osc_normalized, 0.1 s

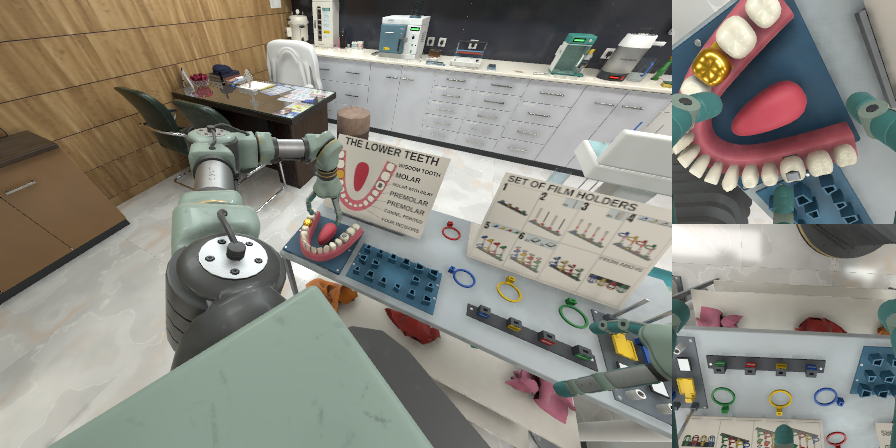R 436 -120 256, 0 0 -100, 0 100 0, 142, tips 0 -82 147, 71 41 147, -71 41 147. L 389 558 105, 0 0 -100, 90 44 0, 102, tips 0 59 146, 51 -29 147, -51 -30 147. Base. Head 54 46. Camera 72 68 646, 40 56 -72, 81 -58 0

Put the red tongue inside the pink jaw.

[0.000, 0.000, 0.000, 0.000, 0.000, 0.000, -1.00, 0.000, 0.000, 0.000, 0.000, 0.000, 0.000, 0.000, 0.000, 0.000, -0.021, 0.050, 0.060, 0.000, 0.000, 0.000, -0.46, 0.000, 0.000, 0.000, 0.000, 0.000, 0.000, 0.000, 0.000, 0.000, 0.000, 0.000, 0.000, 0.000, 0.000]
